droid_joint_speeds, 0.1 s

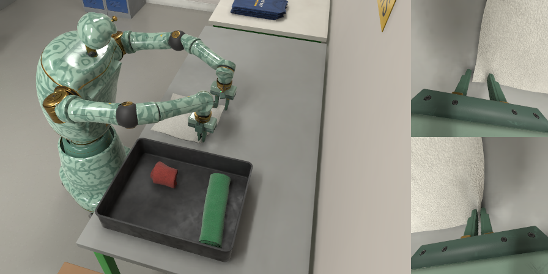R joints 123 9 -110 57 -100 100 -72, 672 -82 15, -3 0 -100, 100 -9 -3, 7. L joints 123 11 -113 47 -98 104 -95, 703 145 16, -5 1 -100, -100 7 5, 36. Torso joints 121. Base. Camera 952 -1039 1063, -18 67 -72, 96 27 1

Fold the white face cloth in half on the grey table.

[0.00, 0.00, 0.00, 0.00, 0.00, 0.00, 0.00, 0.94, 0.04, 0.09, 0.02, 0.21, -0.01, -0.04, 0.13, 0.78, 0.000, 0.000, 0.000, 0.00]
